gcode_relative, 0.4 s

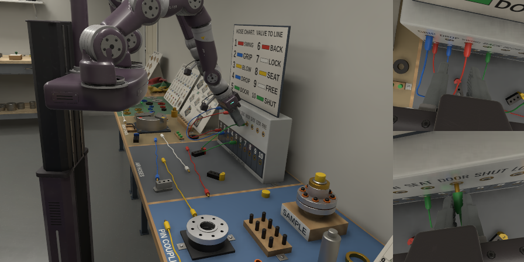R 506 99 197, 53 17 -83, 31 -95 0, 14. L 422 274 287, 44 13 -89, 29 -96 0, 30. Base. Camera 297 -1110 550, 3 95 -31, 100 -2 4

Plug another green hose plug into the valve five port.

T1 G91 G1 X8.7 Y2.4 Z2.2 A0.0 B0.0 C0.0 S0.4
T2 G91 G1 X-0.4 Y-0.1 Z0.1
